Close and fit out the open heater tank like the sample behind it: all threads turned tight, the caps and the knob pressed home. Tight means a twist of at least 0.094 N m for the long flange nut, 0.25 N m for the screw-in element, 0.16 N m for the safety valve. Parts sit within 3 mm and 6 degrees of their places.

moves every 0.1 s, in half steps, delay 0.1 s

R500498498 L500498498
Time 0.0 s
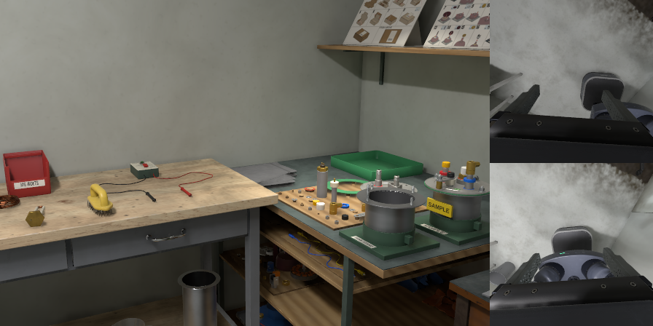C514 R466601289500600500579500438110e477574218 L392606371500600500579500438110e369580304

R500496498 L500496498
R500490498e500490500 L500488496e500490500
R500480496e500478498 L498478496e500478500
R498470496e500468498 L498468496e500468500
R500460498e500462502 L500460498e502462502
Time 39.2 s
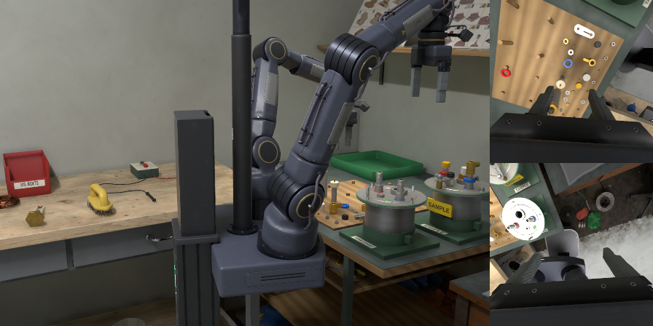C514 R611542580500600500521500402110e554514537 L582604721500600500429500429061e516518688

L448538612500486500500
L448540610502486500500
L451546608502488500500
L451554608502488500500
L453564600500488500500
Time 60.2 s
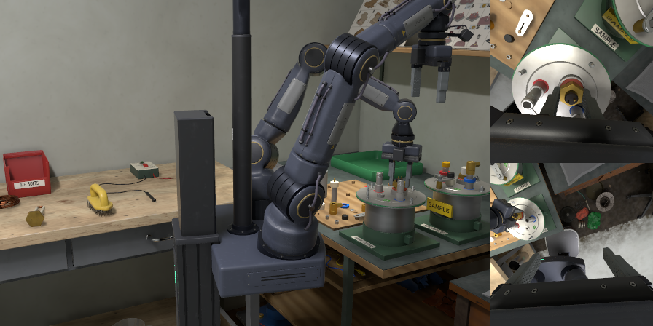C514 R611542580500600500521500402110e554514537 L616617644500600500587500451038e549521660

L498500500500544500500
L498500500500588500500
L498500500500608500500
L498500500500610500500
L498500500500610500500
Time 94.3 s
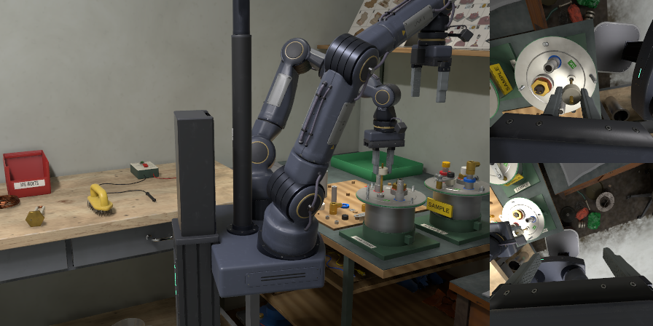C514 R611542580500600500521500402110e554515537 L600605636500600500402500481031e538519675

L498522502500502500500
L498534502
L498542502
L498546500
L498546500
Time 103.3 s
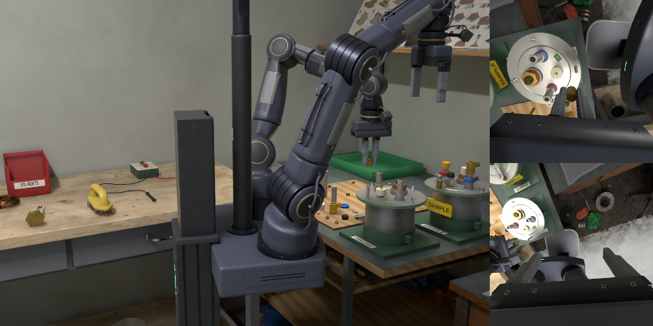C514 R611542580500600500521500402110e554515537 L590598634500600501401500484017e528516676

L495544488
L498522500
hold
L498500500
hold
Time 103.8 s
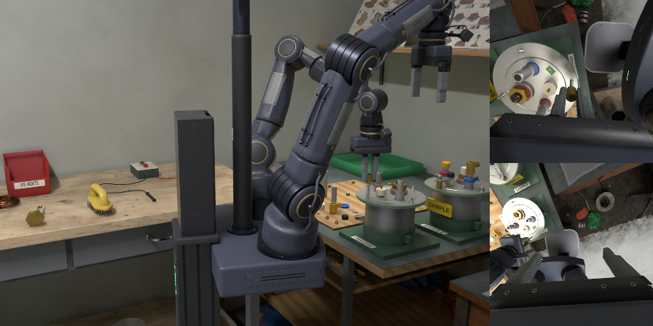C514 R611542580500600500521500402110e554515537 L589608630500600500401500484017e533517674

hold
hold
hold
L498500502
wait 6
L498500500
L498504502
L496508502
L496510502
L498510500
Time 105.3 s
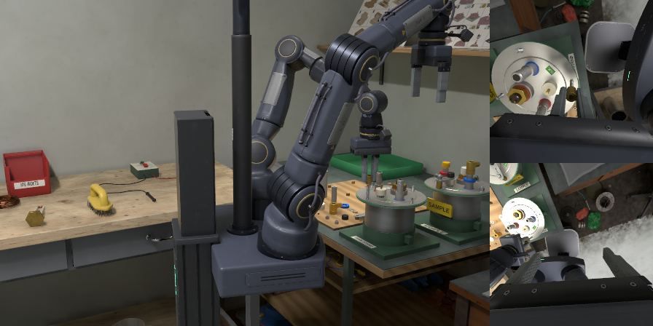C514 R611542580500600500521500402110e554515537 L589609630500600500401500484017e534517674

L498510500
L498510500
L498508500
L498508500
L498510500
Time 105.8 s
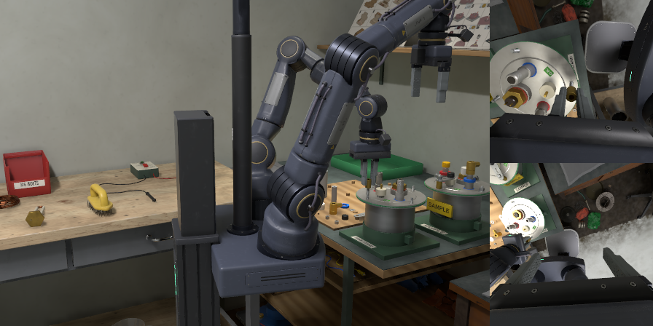C514 R611542580500600500521500402110e554515537 L589612630500600500401500484017e535517674

L498510500
L498510502
L498510502
L498510500
L498508500
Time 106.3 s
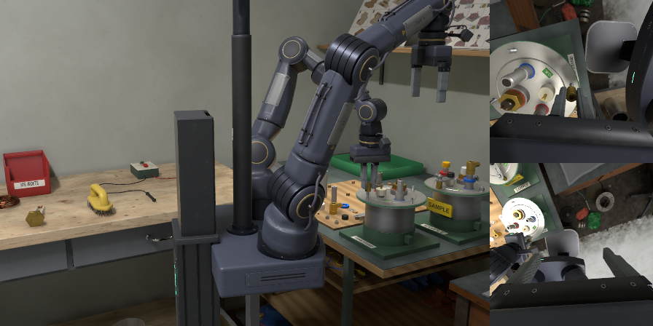C514 R611542580500600500521500402110e554515537 L589615630500600500401500484017e537518674

L498508500
L498510500
L498510500
L498510500
L498510500
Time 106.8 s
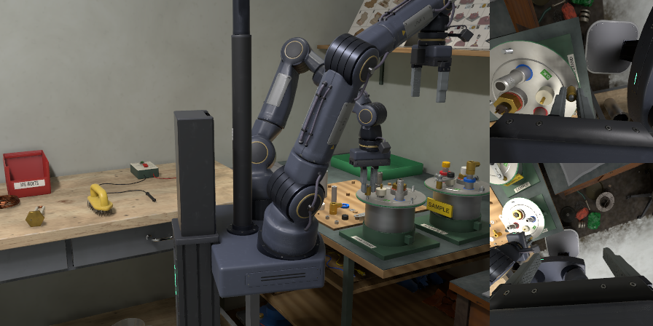C514 R611542580500600500521500402110e554515537 L589618630500600500401500484017e538518674

L498508500
L498508500
L498508500
L498508500
hold
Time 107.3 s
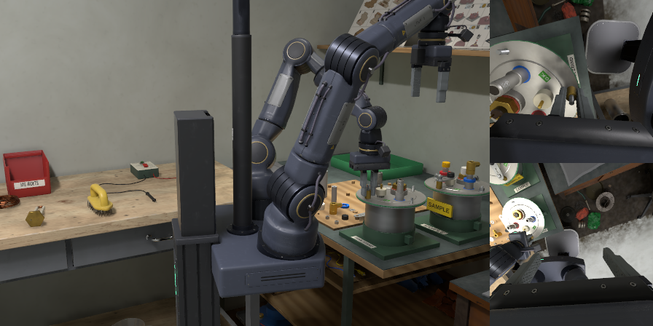C514 R611542580500600500521500402110e554515537 L589621630500600500401500484017e540519673

hold
L498502500500500500522
hold
hold
hold
hold
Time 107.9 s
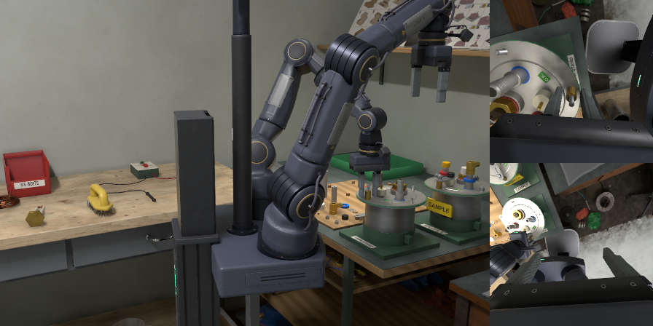C514 R611542580500600500521500402110e554515537 L589621630500600500401500484038e540519673

hold
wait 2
L498478500
L498454502500498500500
L499424512500490500500
L502410526500476500500
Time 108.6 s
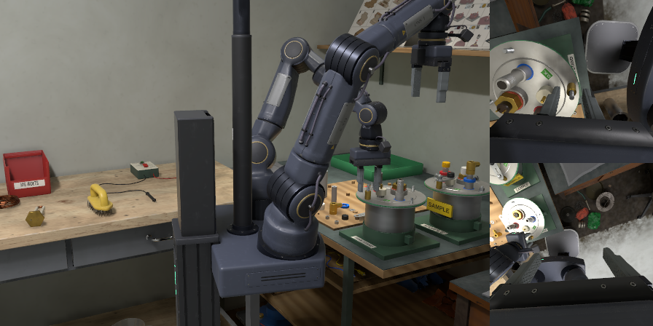C514 R611542580500600500521500402110e554515537 L589615631500600500401500483039e538518674

L507424555500448500500
L513448581500424500500
L516480596500412500500
L515504602500408500500
L516526600500408500500
